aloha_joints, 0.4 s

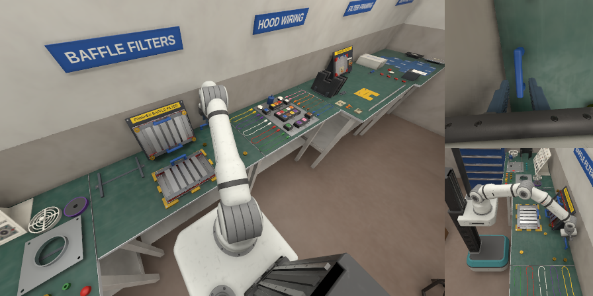R joints 22 63 60 5 50 -114, 750 -260 76, 15 0 -99, -99 1 -15, 30. Torso joints 543. Base. Camera -12 107 769, 53 -36 -77, -56 -83 0
[0.379, 1.093, 1.042, 0.080, 0.865, -1.987, 0.28, 0.543, 0.000, 0.000, 0.000]

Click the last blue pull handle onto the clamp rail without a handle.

[0.381, 1.116, 1.051, 0.090, 0.815, -1.961, 0.28, 0.543, 0.000, 0.000, 0.000]
